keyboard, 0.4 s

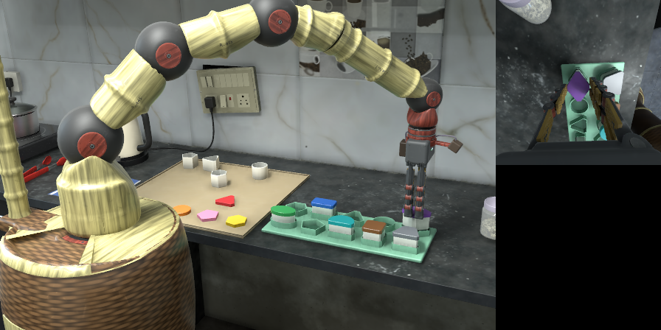R 387 621 1316, -1 100 0, -47 -1 -88, 49. Camera 709, -2 35 94, 100 5 0

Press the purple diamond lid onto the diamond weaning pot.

> a1 f18 e1 x10
